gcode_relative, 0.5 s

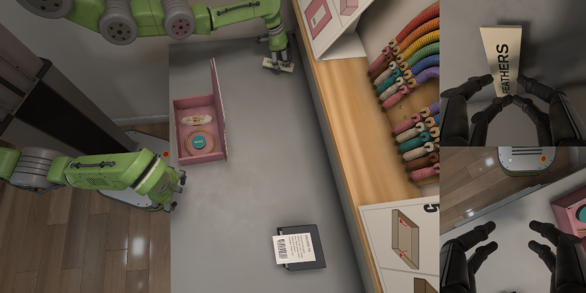R 443 -120 121, 1 0 -100, 0 100 0, 52, tips 19 -34 146, 18 34 147, -18 34 147, -18 -34 146. L 670 536 49, 44 0 -90, -1 100 0, 35, tips 19 13 146, 18 -38 146, -18 -6 146, -18 6 146. Base. Camera 629 -172 799, -13 32 -94, 95 31 -2

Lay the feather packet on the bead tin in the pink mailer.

T1 G91 G1 X0.3 Y0.2 Z-0.1 A0.0 B0.0 C0.0 S52.0
T2 G91 G1 X-12.7 Y-3.3 Z3.9 A-0.1 B0.1 C1.0 S20.0
